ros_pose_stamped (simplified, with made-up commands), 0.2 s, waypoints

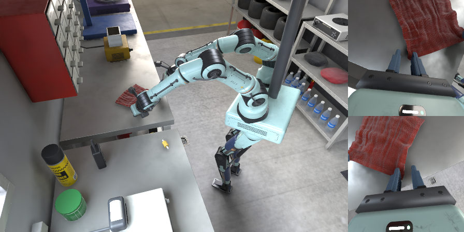R 455 250 25, 49 30 -82, 51 -86 0, 30. L 440 452 24, 51 -26 -82, -45 -89 0, 30. Camera -149 1052 844, 37 -59 -72, -85 -53 0
right_pose: {position: {x: 0.4555, y: 0.2501, z: 0.0254}, orientation: {x: -0.919, y: -0.253, z: -0.290, w: 0.081}}
right_gripper: {position: 0.0297}
left_pose: {position: {x: 0.4401, y: 0.4520, z: 0.0236}, orientation: {x: 0.928, y: -0.221, z: 0.291, w: 0.070}}
left_gripper: {position: 0.0297}

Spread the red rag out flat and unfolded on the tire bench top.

right_pose: {position: {x: 0.4490, y: 0.2289, z: 0.0597}, orientation: {x: -0.914, y: -0.256, z: -0.302, w: 0.085}}
right_gripper: {position: 0.0697}
left_pose: {position: {x: 0.4262, y: 0.4633, z: 0.0600}, orientation: {x: 0.927, y: -0.207, z: 0.305, w: 0.067}}
left_gripper: {position: 0.0697}
